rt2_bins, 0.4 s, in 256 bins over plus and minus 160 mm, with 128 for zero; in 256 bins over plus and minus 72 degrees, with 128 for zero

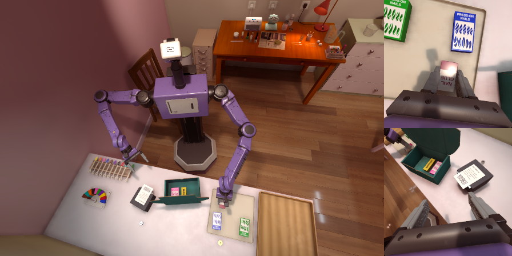R 444 -308 970, 51 43 -74, 64 -77 0, 94. L 667 216 812, 38 -9 -92, -23 -97 0, 38. Base. Camera 830 133 2028, -52 -7 -85, 2 100 -10

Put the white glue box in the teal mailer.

0 128 128 128 128 128 128 0 102 100 168 128 128 133 157 128 128 128
